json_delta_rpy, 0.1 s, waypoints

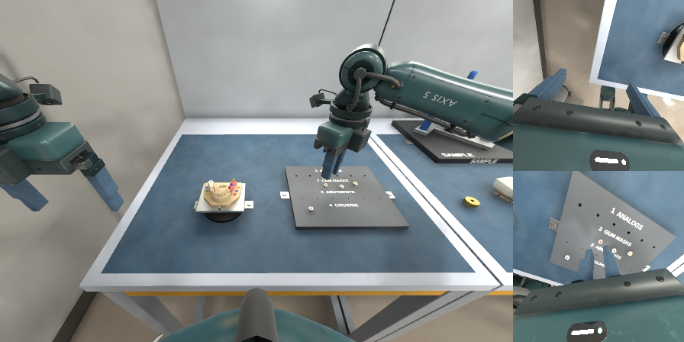R 451 -166 68, -1 0 -100, 65 -76 -1, 18. L 311 277 124, 0 0 -100, 0 -100 0, 110. Base. Head 0 40. Camera 114 0 349, 77 0 -64, 0 -100 0

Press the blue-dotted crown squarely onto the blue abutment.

{"right": {"position": {"x": 3.5, "y": -33.5, "z": -15.8}, "rotation": {"roll": 0.0, "pitch": 0.1, "yaw": 1.7}}, "left": {"position": {"x": -0.1, "y": 0.1, "z": 0.0}, "rotation": {"roll": 0.1, "pitch": 0.0, "yaw": 0.0}}, "base": {"forward": -0.1, "left": 0.1, "turn_left": 0.0}, "head": {"pan": 0.2, "tilt": 0.0}}
